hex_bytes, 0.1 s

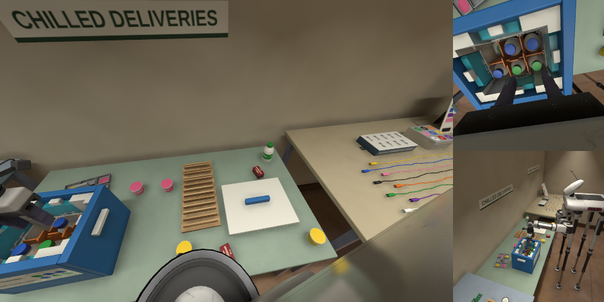R -501 408 154, -1 100 -1, 99 1 16, 51. Base. Camera 660, 0 70 72, 100 0 0

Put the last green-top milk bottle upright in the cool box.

8879488038008008008A0800800800
